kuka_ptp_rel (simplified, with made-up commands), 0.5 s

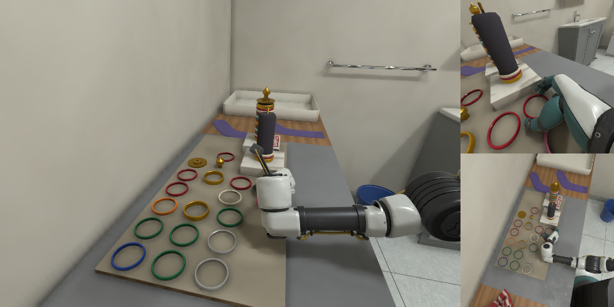R joints 37 3 45 -58 -91 160, 539 -440 29, 41 -62 -67, -78 -62 10, 67, tips 16 6 124, 24 88 125, 6 88 126, -10 41 66, -21 39 59. Torso joints 338. Base. Camera 577 180 438, 11 -88 -45, -99 -14 2

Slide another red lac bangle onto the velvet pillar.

PTP_REL {A1 0.31, A2 0.08, A3 -1.87, A4 0.13, A5 0.87, A6 1.22}
GRIP(49.2)
SET_thumb({thumb_x 0.3, thumb_y 4.6, thumb_z -0.1})
SET_index({index_x 0.0, index_y -1.8, index_z 0.0})
SET_middle({middle_x 0.7, middle_y -2.0, middle_z -1.1})
SET_ring({ring_x 0.0, ring_y -0.1, ring_z -3.1})
SET_little({little_x -0.2, little_y 0.1, little_z -2.0})
